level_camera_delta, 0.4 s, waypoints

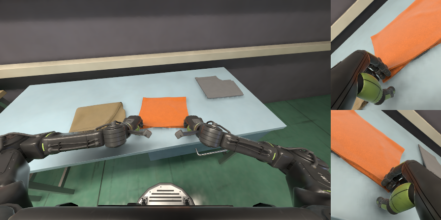R 114 510 309, -8 99 15, -7 -15 99, 25, tips 15 27 125, 21 67 125, 4 66 125, -12 67 122, -28 68 110. L -135 507 307, 6 99 14, -4 14 -99, 24, tips 15 -27 124, 21 -66 126, 4 -66 125, -13 -67 122, -28 -69 109. Base. Head 0 49. Camera 1377, 0 75 66, 100 0 0

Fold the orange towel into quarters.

R500493500499499499512t500493500i500508500m500508500r500508500l500508500 L500493500499502501513t500508500i500492500m500491500r500491500l500491500 B500500500 E500500
